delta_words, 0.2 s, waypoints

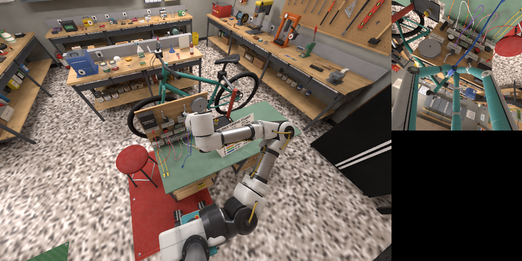R -44 563 489, -22 71 67, -95 0 -31, 7, tips 0 -21 198, 4 2 200, -4 1 200. Base. Camera 1164, -1 80 59, 100 1 0

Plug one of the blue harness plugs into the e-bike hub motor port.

R right 43 down 3 away 5 tipnear 2 cw 1 tipright 1 open 18t500517495i474485486m526486486 B500500500
